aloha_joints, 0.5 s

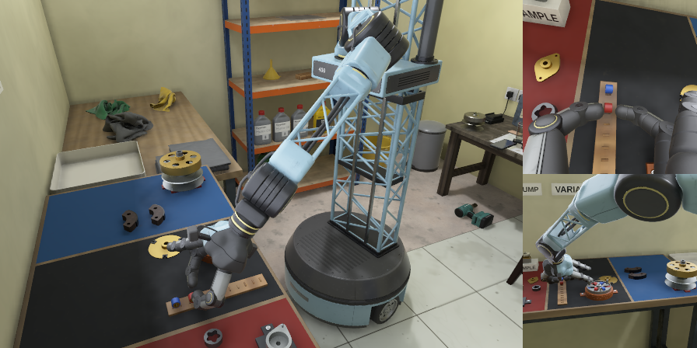R joints -51 84 -44 52 16 31 139, 954 434 30, 58 -20 -79, -20 -98 10, 17, tips 0 -21 158, 30 121 160, 0 19 160, -30 124 157. Torso joints 658. Camera 1139 996 616, -48 -74 -47, -83 55 -2
[-0.892, 1.468, -0.766, 0.910, 0.279, 0.545, 2.419, 0.11, 0.000, -0.021, 0.158, 0.030, 0.121, 0.160, 0.000, 0.019, 0.160, -0.030, 0.124, 0.157, 0.658]

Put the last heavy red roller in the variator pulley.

[-0.889, 1.479, -0.767, 0.901, 0.280, 0.543, 2.423, 0.01, 0.000, -0.015, 0.158, 0.030, 0.125, 0.156, 0.000, 0.009, 0.160, -0.030, 0.124, 0.157, 0.658]
